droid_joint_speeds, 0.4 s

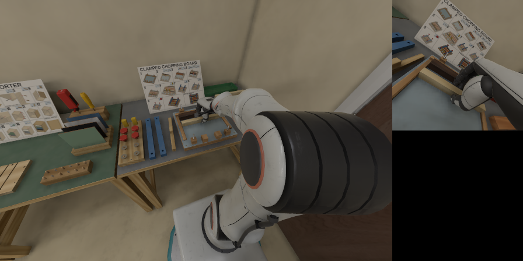R joints 21 -8 131 55 20 -77, 581 -105 60, 22 1 -97, 97 -2 22, 21, tips 20 44 176, 33 86 178, 9 87 178, -14 61 80, -31 59 72. Torso joints 369. Base. Head -19 47. Camera 16 130 595, 65 -22 -73, -33 -94 0

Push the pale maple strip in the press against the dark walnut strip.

[0.02, -0.06, 0.07, 0.54, -0.03, -0.55, 0.65, 0.002, -0.030, 0.000, 0.000, 0.035, 0.000, 0.000, 0.034, 0.000, 0.001, -0.009, 0.018, 0.001, -0.006, 0.014, 0.000, 0.000, 0.000, 0.000, 0.00, 0.00]
